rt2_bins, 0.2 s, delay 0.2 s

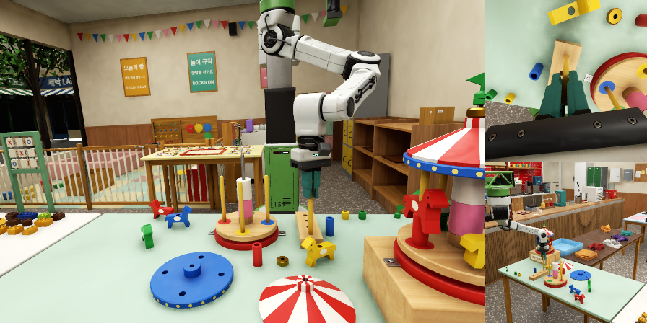R 786 81 152, 0 0 -100, 42 -91 0, 11. Base. Camera 1475 7 382, -97 -15 -20, -15 99 -5

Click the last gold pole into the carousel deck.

0 122 117 167 129 129 143 255 128 128 128
